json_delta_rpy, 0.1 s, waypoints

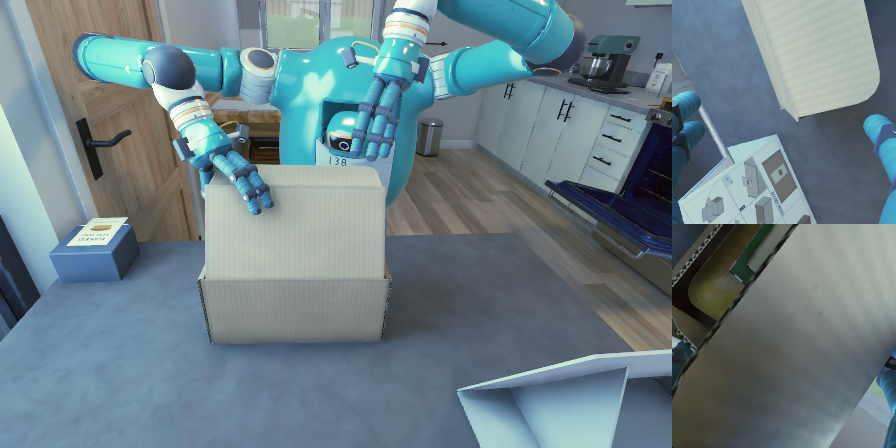R 464 -239 217, 36 40 -84, 59 60 54, 118, tips 0 -68 145, 12 69 146, -12 65 147. L 477 -24 327, 23 -21 -95, -86 42 -30, 116, tips 0 67 146, 12 -66 146, -12 -66 147. Base. Camera 988 -137 498, -86 10 -50, 9 100 4

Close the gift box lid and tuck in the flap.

{"right": {"position": {"x": -0.4, "y": 0.1, "z": -0.9}, "rotation": {"roll": -0.3, "pitch": 0.1, "yaw": 0.1}, "grip": 0.81, "thumb": {"thumb_x": 0.0, "thumb_y": 0.2, "thumb_z": 0.0}, "index": {"index_x": 0.0, "index_y": -7.9, "index_z": 1.9}, "middle": {"middle_x": 0.0, "middle_y": -0.4, "middle_z": -0.1}}, "left": {"position": {"x": 2.7, "y": -17.0, "z": 4.3}, "rotation": {"roll": 2.5, "pitch": 3.6, "yaw": 6.3}, "thumb": {"thumb_x": 0.0, "thumb_y": 0.3, "thumb_z": -0.4}, "index": {"index_x": 0.0, "index_y": -0.6, "index_z": 0.1}, "middle": {"middle_x": 0.0, "middle_y": -0.4, "middle_z": -0.1}}, "base": {"forward": -0.6, "left": -0.3, "turn_left": 0.0}}
